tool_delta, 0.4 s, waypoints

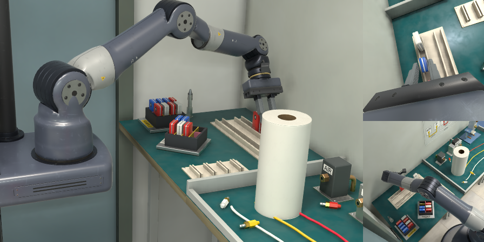R 282 602 1704, 20 84 -51, -92 -1 -39, 27. Base. Camera 677, 1 34 94, 100 -3 0

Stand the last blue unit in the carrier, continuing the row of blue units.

R499500503500500501497 B501500500
